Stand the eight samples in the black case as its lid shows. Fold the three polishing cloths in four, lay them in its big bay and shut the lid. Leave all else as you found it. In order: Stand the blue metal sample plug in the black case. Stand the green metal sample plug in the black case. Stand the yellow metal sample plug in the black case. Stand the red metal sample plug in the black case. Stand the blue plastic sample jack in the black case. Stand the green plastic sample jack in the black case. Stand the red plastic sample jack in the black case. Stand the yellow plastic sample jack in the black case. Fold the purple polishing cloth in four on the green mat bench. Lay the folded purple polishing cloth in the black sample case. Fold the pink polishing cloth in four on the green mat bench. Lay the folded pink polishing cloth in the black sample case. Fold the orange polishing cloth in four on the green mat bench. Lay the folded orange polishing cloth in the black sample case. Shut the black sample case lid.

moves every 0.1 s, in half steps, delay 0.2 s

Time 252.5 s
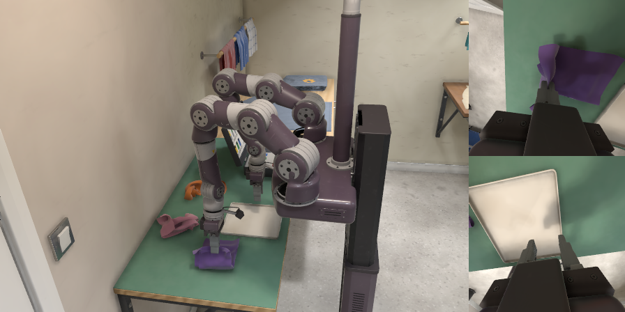C528 R510744607501600500520500598046e486622615 L469744529496598480517521596003e474619539

L510516549484498504500
L510522547484498504500
L507526545484500504500
L507530541486500504500
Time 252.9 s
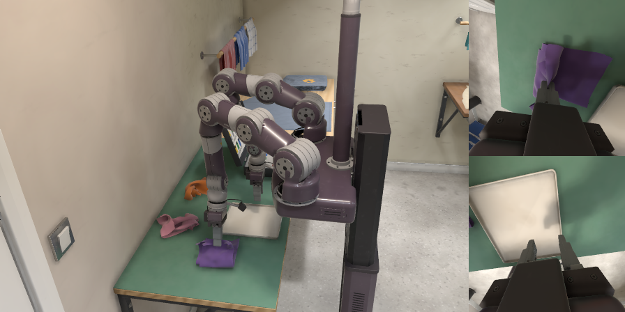C528 R510744607501600500520500598046e486622615 L471747540494595468516533593003e480624553

L508536535490500503500
L507536527492500501500
L504530520494500501500
L503522512496500502500
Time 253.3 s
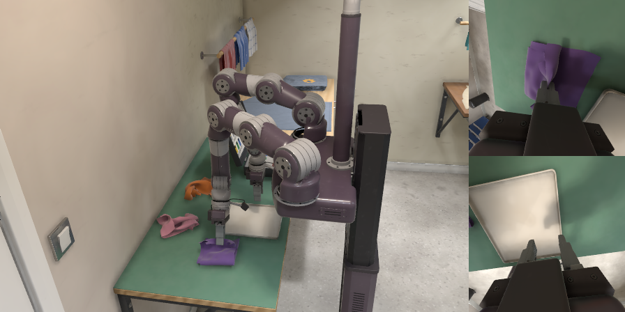C528 R510744607501600500520500598046e486622615 L473755548493591460516541590003e485634561

L503512506
hold
hold
hold
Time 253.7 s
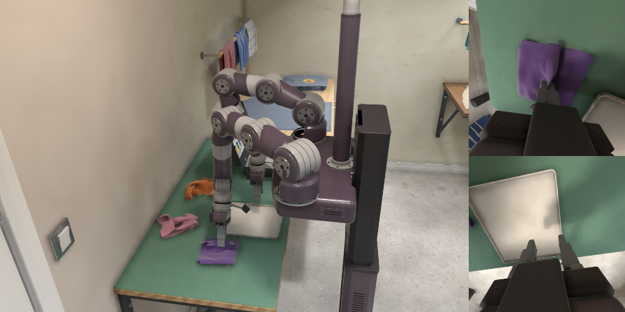C528 R510744607501600500520500598046e486622615 L473758550492590458516543589003e486638563

hold
L500498498
L498498496
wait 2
L502498498
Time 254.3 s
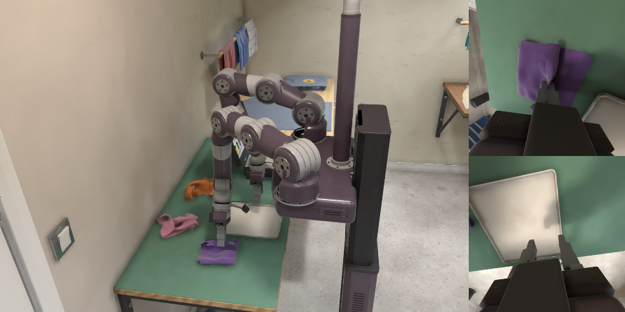C528 R510744607501600500520500598046e486622615 L473758550492590458515543589003e486638562

hold
L502498498500500500510
L506498499500500500504
L508500501502500500512
L508498499506500499500
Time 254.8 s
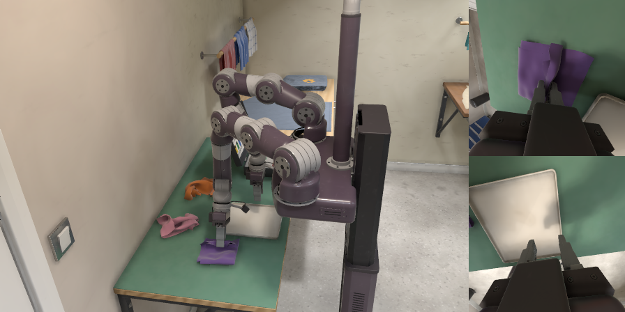C528 R510744607501600500520500598046e486622615 L473758550492590458515543589003e486638563

L504496498510500497540
L502496498514500496520
L502496498514500498511
L504494498510500499500
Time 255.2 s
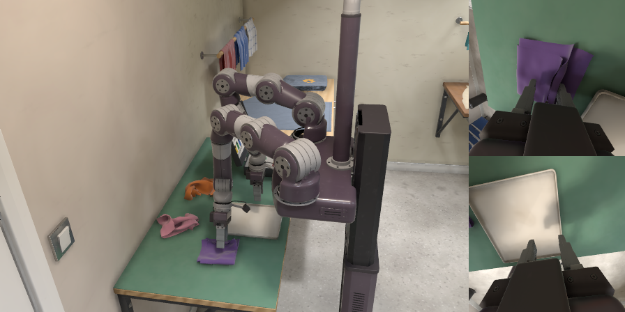C528 R510744607501600500520500598046e486622615 L473757550494593464516537592045e485636561

L504496498508500497500
hold
hold
L502498504504500500500
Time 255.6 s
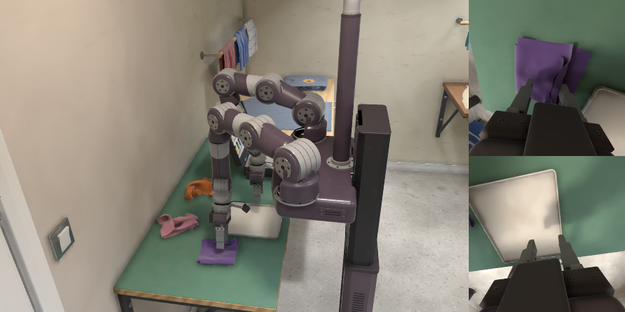C528 R510744607501600500520500598046e486622615 L474757550495595469517531594054e484634560

L503498510508500499500
L506500515514500498500
L508500519516500498500
L509500523518500496500
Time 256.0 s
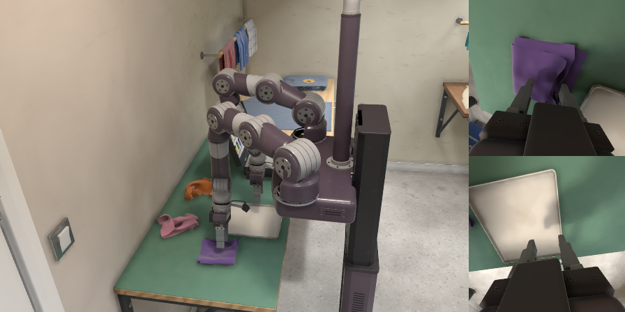C528 R510744607501600500520500598046e486622615 L474757552495597474517526595054e483633559

L507498525518500496500
L507498529518500496500
L510496531518500496500
L509482529518500498500
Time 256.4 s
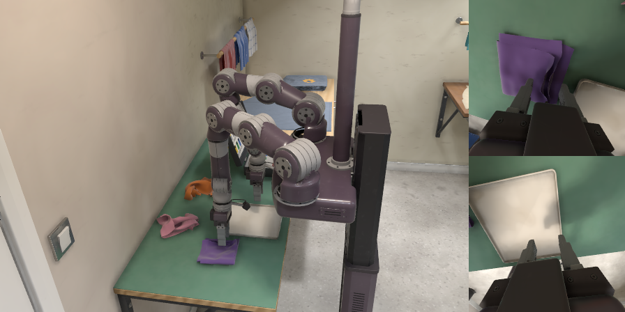C528 R510744607501600500520500598046e486622615 L475757559498599488517512598054e483632559

L507462523518500498500
L500438502514500498500
L491422475508500497493
L482426446
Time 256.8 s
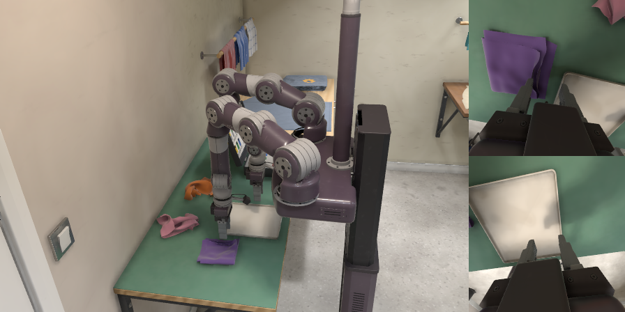C528 R510744607501600500520500598046e486622615 L476750563499600498517502598054e483624557

L473438425502500498495
L470448415
L470454415
L477464428
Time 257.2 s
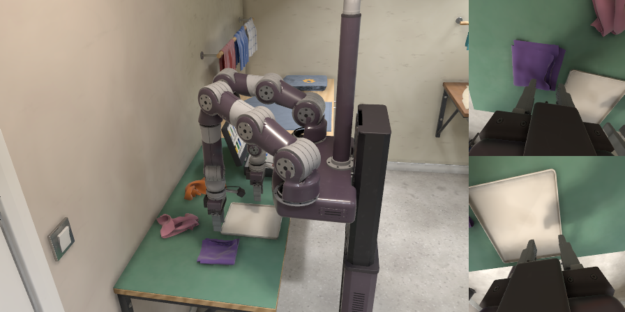C528 R510744607501600500520500598046e486622616 L469734548500600501518499598042e478610544

L484474448
L492486469
L499496488498500500497
hold
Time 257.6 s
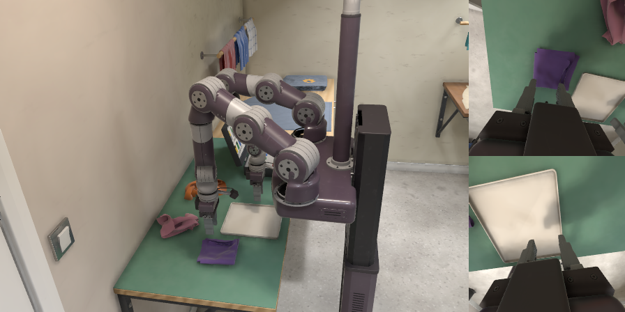C528 R510744607501600500520500598046e486622616 L466730539499600501518499598042e474604534

hold
hold
hold
hold
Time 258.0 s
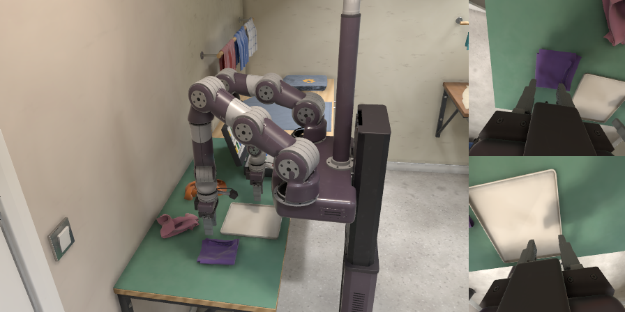C528 R510744607501600500520500598046e486622615 L466730539499600500518500598039e474604534

hold
hold
hold
L506500499
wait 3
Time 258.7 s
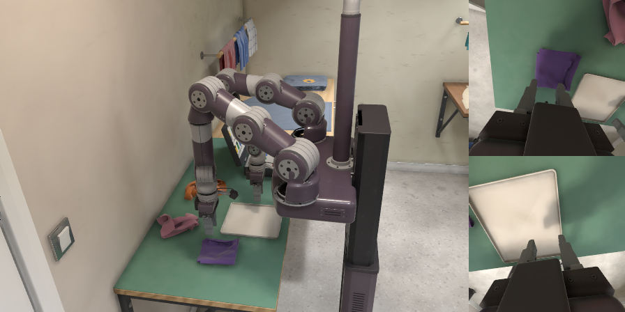C528 R510744607501600500520500598046e486622615 L466730539499600500518500598039e475604534

R495498491500500500497 L495496491500500502500
R490498483 L492496483501500506500
R485498480 L491498477501500506500
R487498479 L493498475499500508500
R483498478 L489494473499498510500
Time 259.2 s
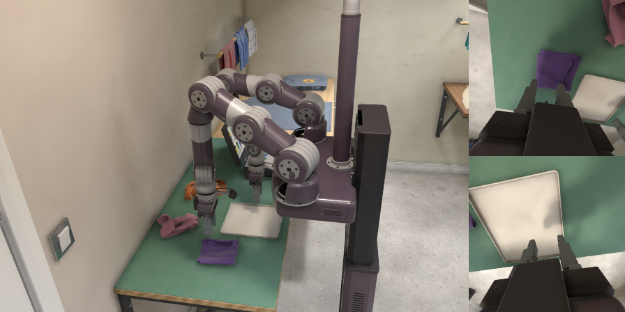C528 R509744605501600500520500598043e486621611 L464730538498600500518500598039e475604532

R471500459 L478492450498498514500
R450500437500500502495 L465490424496498517500
R438500423 L455488409496496519500
R436500419500500500495 L456490404498494516500
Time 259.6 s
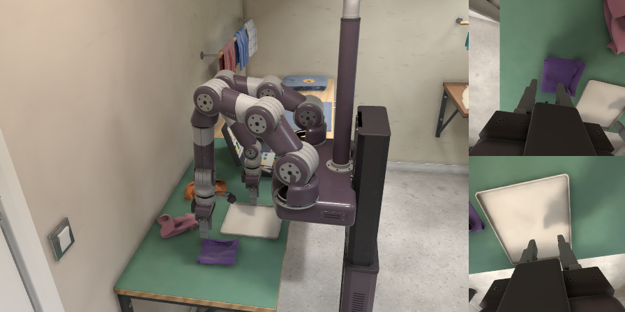C528 R503744598501600500520500598043e484620598 L460728530489599499517503599039e481604521

R436500419 L460492404497494512500
R438502423 L465494405497496508500
R438504423 L465496407496494504500
R438506423 L469498407
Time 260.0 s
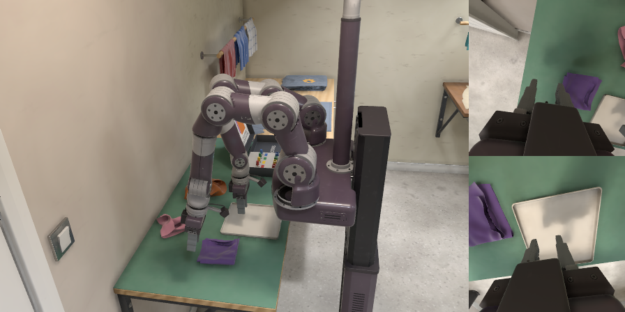C528 R490744581501600501520499598036e485618579 L450727510479598498513505599039e484605506

R440510422 L469500405498494500500
R445516424 L471500407498492500500
R458528438 L477500422498492500500
R471538457 L485500443
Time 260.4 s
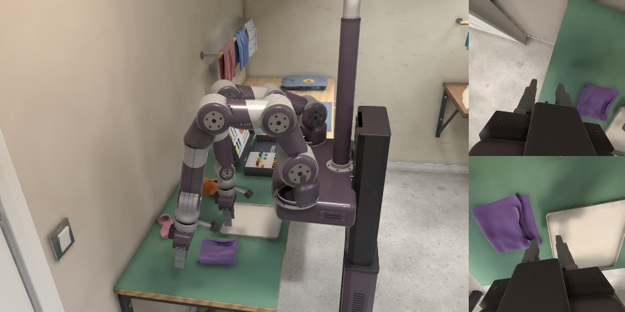C528 R477746564501600500520500598036e486621566 L442726491478597496509506599039e478605493

R485538480 L494500470
R495532495
R502520502
hold
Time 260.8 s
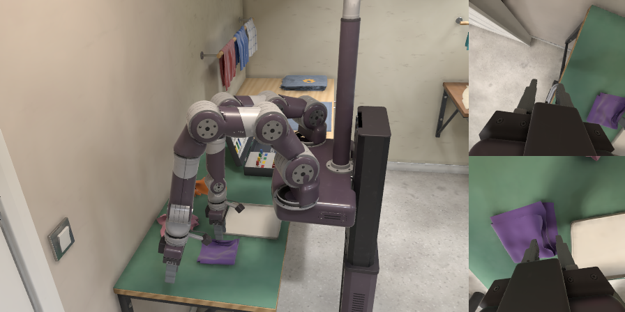C528 R472753556501600500520500598036e485629562 L439727480478597495506506600039e476605488

L502498502500498500500
hold
hold
hold
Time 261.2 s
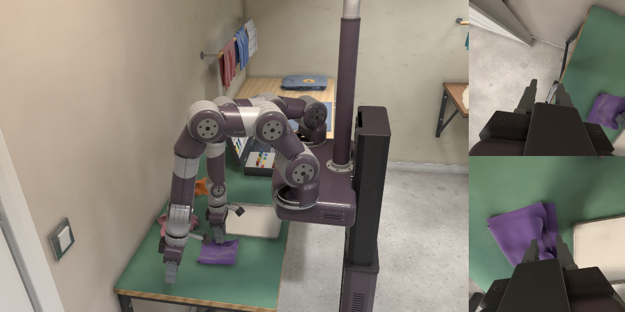C528 R472755556500600500520500598036e485630562 L439726480478597495505507600039e476605488

L504498502
hold
R504498502 L504498504
hold
hold
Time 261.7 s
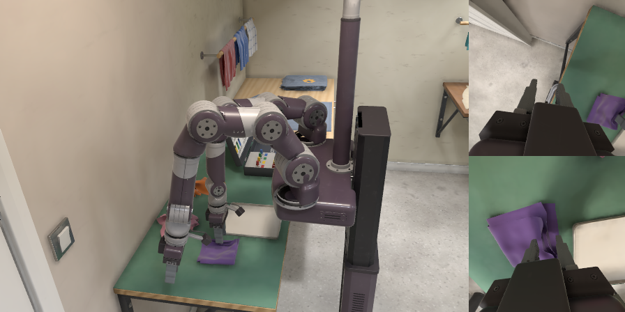C528 R472755556500600500520500598036e485630562 L439726480478597495505507600039e476605488

R502498502
hold
R502504502
R506514499
R508524499
R508526497
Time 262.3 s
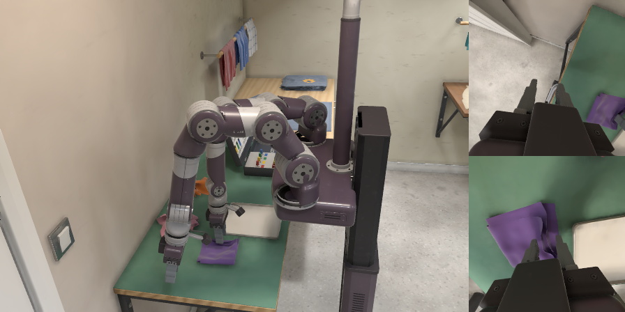C528 R472756556501600500520500598036e485631562 L439726481478597495505507600039e476605488

R506522497
R506510499
hold
R502498502
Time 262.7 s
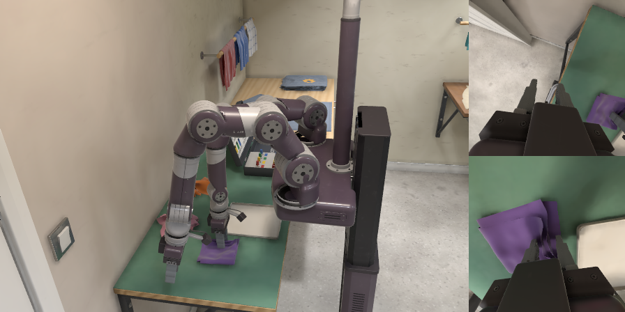C528 R473761556501600500520500598036e485635561 L439726481478597495505507600039e476605488

hold
hold
R502498502500500500481
hold
hold
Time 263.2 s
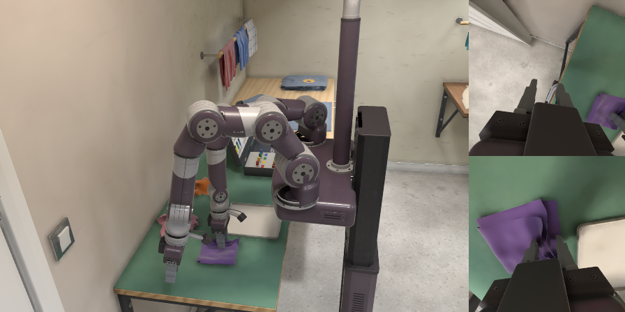C528 R473761556501600500520500598021e485635561 L439726481478597495505507600039e476605488

hold
R502498500500500500483
hold
hold
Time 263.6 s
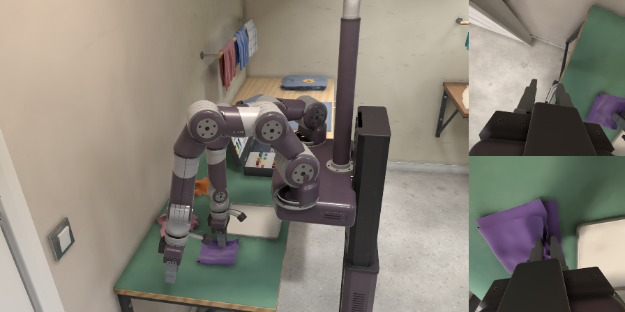C528 R473761556501600500520500598002e485635561 L439726481478597495505507600039e476605488

R502500502
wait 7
R502498502
R502498504494502503500
R505496505490502503500
R505494507482502504500
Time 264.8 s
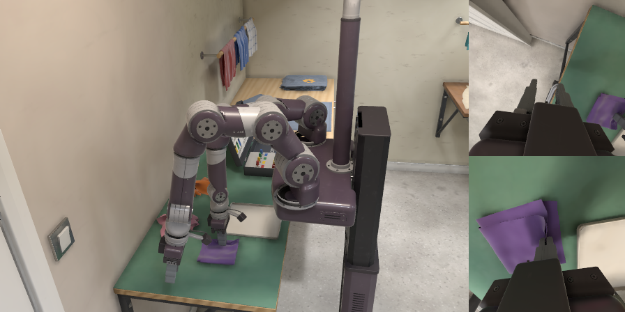C528 R473761556500600499521501598002e485635561 L439726481478597495505507600039e476605488

R509494509476502505500
R516496512474504505500
R517496510475504507500
R513496509476502505500
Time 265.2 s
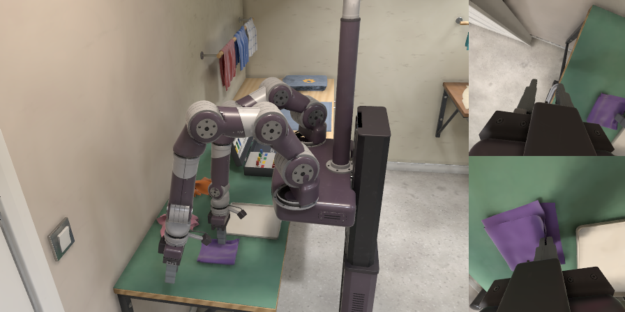C528 R473760557497599486522514596002e495637572 L439726481478597495505506600039e476605488

R511496507476502505500
R509498507478502505500
R509500507478502505500
R509500507478502505500e518518532
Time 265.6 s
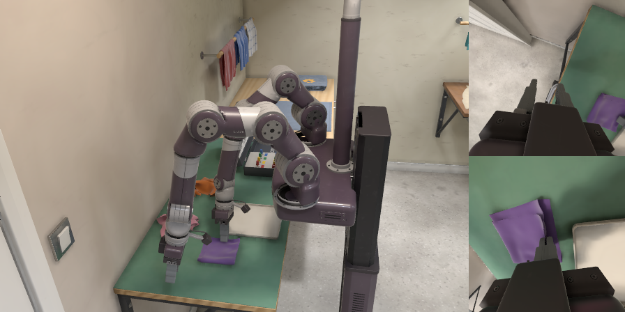C528 R475759558492595468523533592002e506641581 L439726481478597495505506600039e475605488

R507498507479504507500e510514531
R505498505479504507500e506514530
R507498505479502507500
R505498505482502504500e501514524
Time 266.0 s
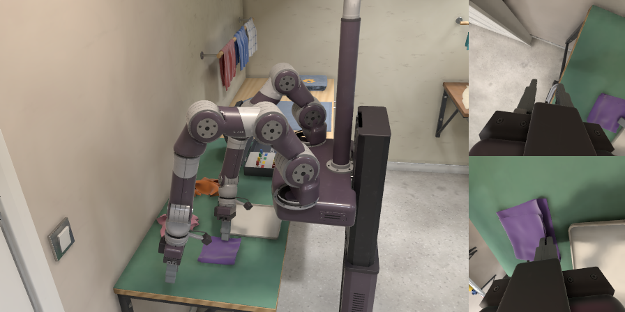C528 R476759559488588454523547585002e509644587 L439726481478597495505507600039e476605488

R505498505486502504500
hold
hold
hold
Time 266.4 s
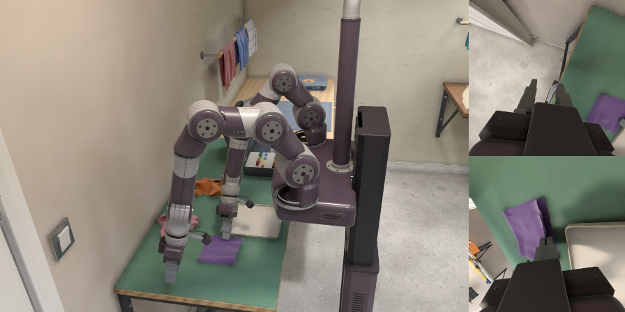C528 R476759560485584448523554581002e510646591 L439726481478597495505507600039e476605488

hold
R498500504500498500510e486500504
R495500507500496500514e481498506
R497496508e483494506
R501490510502498500504e488486503
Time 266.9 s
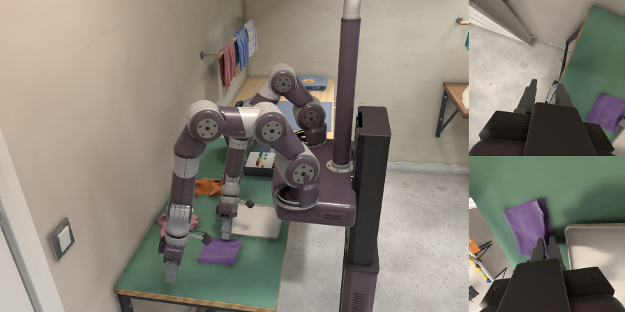C528 R475759561486584448522554581016e507646592 L439726481478597495505507600039e476605488

R504480516510498499500e488470499 Le502500500
R504472520516498496506
R505464509521496493500
R500458496527496493509
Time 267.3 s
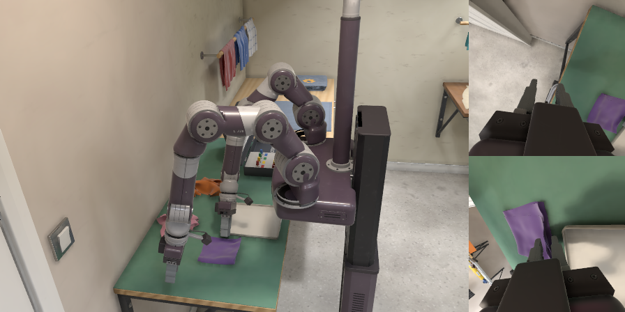C528 R475756564488587453521549585026e505640592 L439726481478597495505507600039e476605488

R493456479531498492500
R490460465531498492506
R488472451529498493500
R487482443525498493500
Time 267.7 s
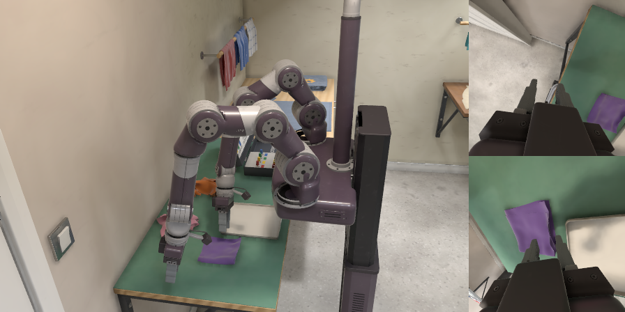C528 R474746559494596474522527594041e501627581 L439726481478597495505507600039e476605488

R487490439524498495506
R485494437520500496500
R484496435518500496500
R487496439516500496503
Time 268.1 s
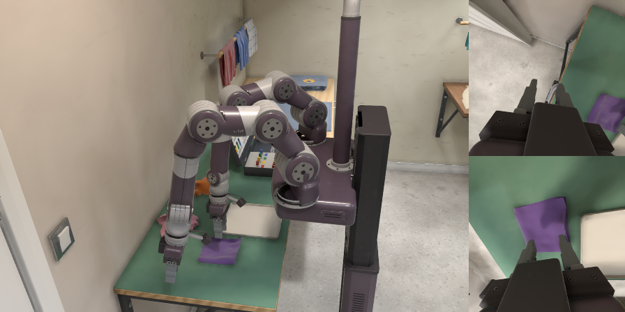C528 R472745548498599489522511597047e491622562 L439726481478597495505507600039e476605488

R486496449514500498500
R488494465510500501500
R494496485
hold
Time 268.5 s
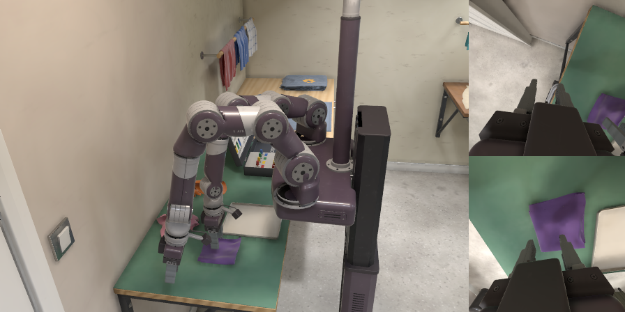C528 R470745537501600500522500598050e492623551 L439726480478597495505507600039e476605488

hold
hold
hold
R504518496502500500496
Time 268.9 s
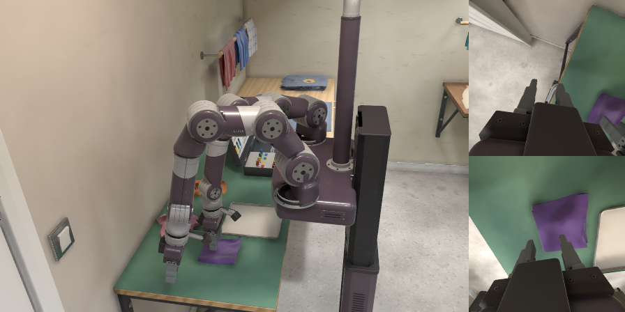C528 R469745537500600500522500598050e492624551 L439726481478597495505507600039e476605488

R505542491504498500492
R505558491504496500500
R503560492504494500500
R503552494
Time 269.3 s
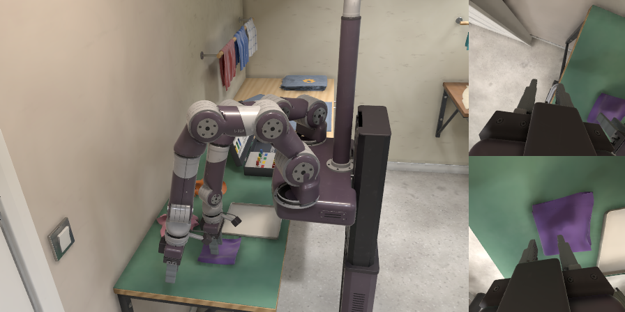C528 R469752535501600502521497598042e491631549 L439726481478597495505507600039e476605488

R502536498
R502524500
R502516502
hold
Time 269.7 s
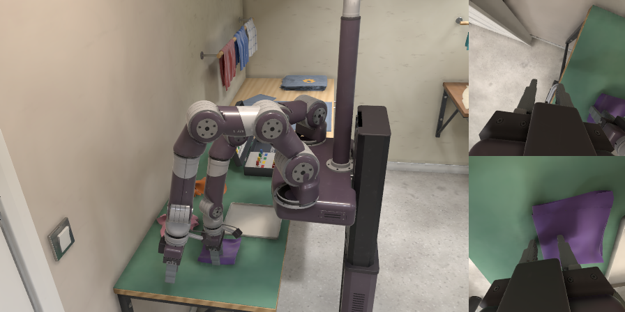C528 R469761534501600504519496598042e491640547 L439726481478597495505507600039e476605488

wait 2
R502498502500500500496
R503498506500500500491
hold
R503500508500500500486
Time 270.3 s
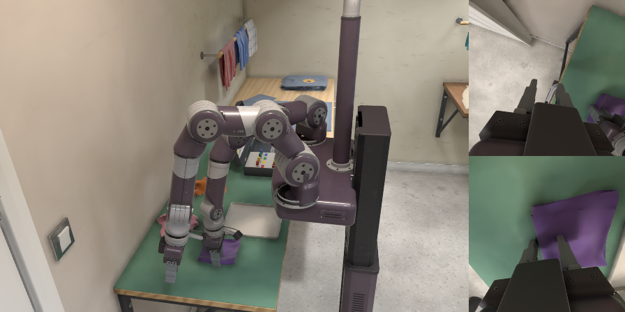C528 R470762534501600504519496598042e491641547 L439726481478597495505507600039e476605488

R503500508
R503498508500500500491
R505500505
R505500505
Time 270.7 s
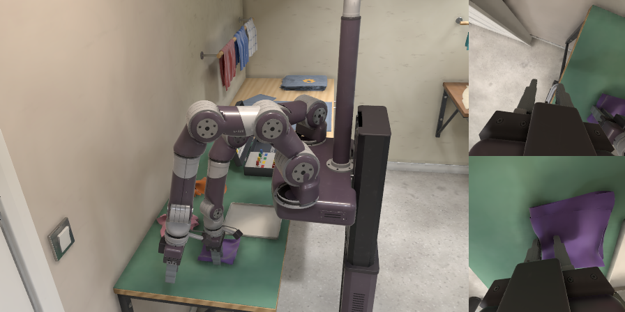C528 R470762535501600504519496598025e491641548 L439726481478597495505507600039e476605488

hold
hold
hold
hold
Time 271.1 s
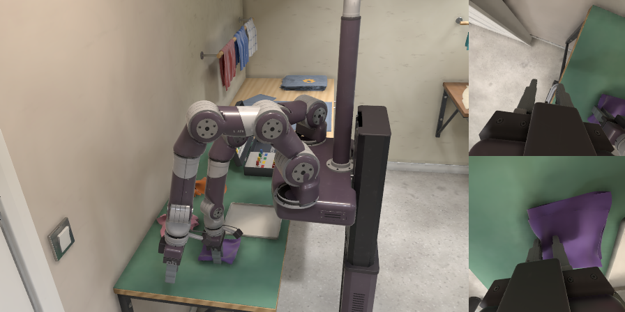C528 R470762536501600504519496598024e490641548 L439726481478597495505507600039e476605488

hold
R503500506498500500490
R503500508498500500490
R503498510500500502490
R505500509500500502493
R505500509500500500494
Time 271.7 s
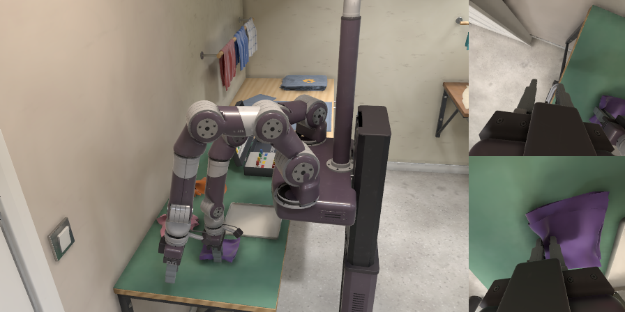C528 R470762537501600503519497598013e490640549 L439726481478597495505507600039e476605488

R505500509500500500495
R503500508500500500495
R503500506500500500495
hold
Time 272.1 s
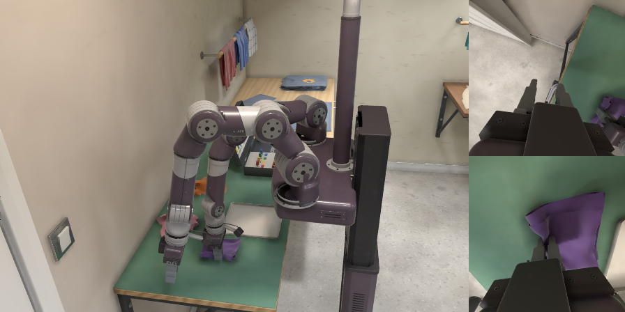C528 R470762538500600503519497598010e490640549 L439726480478597495505506600039e476605488

hold
R502488504
R503476508498500500500
R503462510496500500500
